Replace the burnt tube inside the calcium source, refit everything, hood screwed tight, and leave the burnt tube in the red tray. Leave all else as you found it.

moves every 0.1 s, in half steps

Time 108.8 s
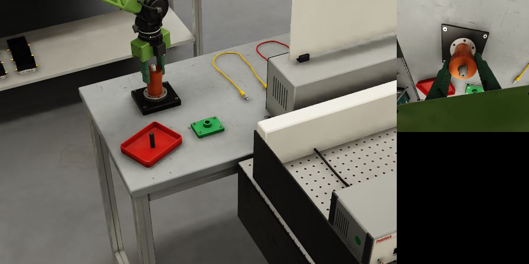C539 R456776648500600500569500573049e382650585

hold
hold
R500500500500510500500
R500500500500522500500
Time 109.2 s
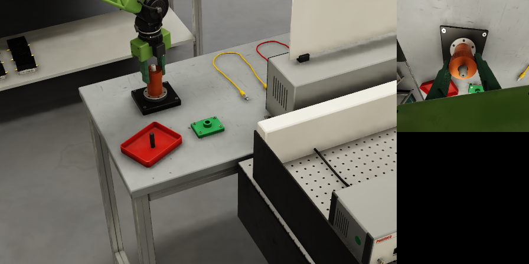C539 R456776648500600500575500566049e382650585

R500500500500528500500
R500500500500528500500
R500500500500528500500
R500500500500528500500
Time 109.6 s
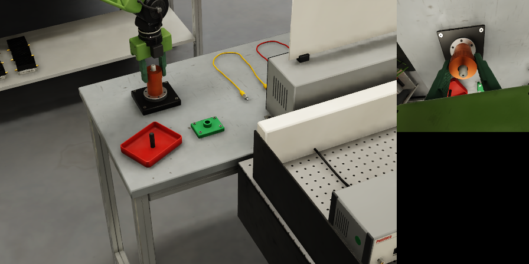C539 R456776648500600500587500549049e382650585

R500500500500530500500
R500500500500530500500
R500500500500528500500
R500500500500528500500
